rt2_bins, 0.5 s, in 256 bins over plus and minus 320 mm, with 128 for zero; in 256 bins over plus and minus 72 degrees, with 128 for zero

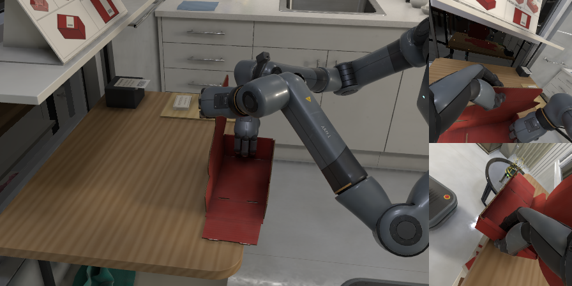R 556 -113 814, 0 -26 -97, 4 97 -26, 4, tips 17 37 122, 24 57 122, 6 58 121, -14 57 120. L 628 34 1026, -2 -82 -57, -100 0 4, 0, tips 18 -45 121, 24 -57 124, 6 -59 124, -14 -61 121. Base. Camera 529 997 1487, 10 -85 -51, -99 -12 1

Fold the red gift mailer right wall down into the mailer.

0 128 130 131 137 128 128 236 127 118 132 128 132 130 128 130 128 128 129 128 128 128 128 128 128 128 255 128 128 128 128 128 128 128 128 128 128 128 128 128 128 128
